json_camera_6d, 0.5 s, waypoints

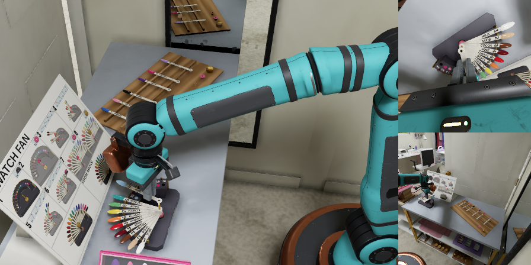R -124 152 1157, -3 75 66, -49 57 -66, 8. Camera 1729, 3 -75 -66
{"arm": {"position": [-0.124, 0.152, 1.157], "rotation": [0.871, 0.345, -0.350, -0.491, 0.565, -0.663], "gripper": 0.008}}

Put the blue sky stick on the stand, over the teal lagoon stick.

{"arm": {"position": [-0.124, 0.159, 1.163], "rotation": [0.871, 0.345, -0.351, -0.491, 0.565, -0.663], "gripper": 0.000}}
